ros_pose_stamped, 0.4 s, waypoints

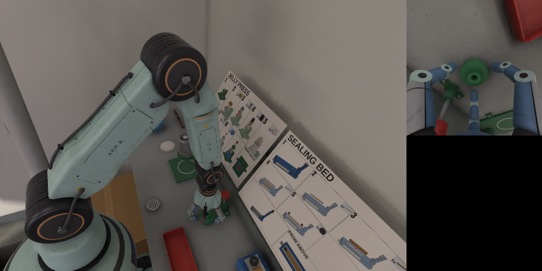R 344 -8 791, 0 0 -100, -35 94 0, 72, tips 0 -45 147, 38 22 147, -38 22 147. Base. Camera 104 -390 1571, 38 65 -66, 87 -49 1
pose: {position: {x: 0.3443, y: -0.0084, z: 0.7915}, orientation: {x: 0.177, y: -0.984, z: -0.002, w: 0.001}}
gripper: {position: 0.0725}
thumb: {thumb_x: 0.0000, thumb_y: -0.0445, thumb_z: 0.1466}
index: {index_x: 0.0381, index_y: 0.0218, index_z: 0.1465}
middle: {middle_x: -0.0384, middle_y: 0.0221, middle_z: 0.1469}
base: {forward: 0.0000, left: 0.0000, turn_left: 0.000}

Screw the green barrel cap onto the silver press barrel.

pose: {position: {x: 0.3445, y: -0.0086, z: 0.7767}, orientation: {x: 0.177, y: -0.984, z: -0.003, w: 0.006}}
gripper: {position: 0.0726}
thumb: {thumb_x: 0.0000, thumb_y: -0.0452, thumb_z: 0.1464}
index: {index_x: 0.0385, index_y: 0.0222, index_z: 0.1462}
middle: {middle_x: -0.0385, middle_y: 0.0221, middle_z: 0.1469}
base: {forward: -0.0006, left: -0.0001, turn_left: 0.000}
